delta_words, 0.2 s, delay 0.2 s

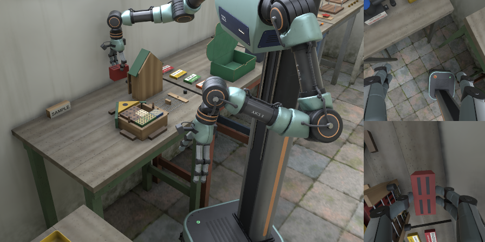R -291 822 1687, 0 100 -1, -65 1 76, 39, tips 0 -28 145, 12 27 147, -12 28 146. L 46 722 851, -24 97 -8, -34 0 94, 126, tips 0 75 145, 12 -74 147, -12 -74 147. Base. Camera 1801, 2 56 83, 100 -3 0

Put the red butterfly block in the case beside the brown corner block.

R left 16 up 24 near 76 ccw 17 close 15t500517495i500486496m500487497 L right 1 tipaway 0
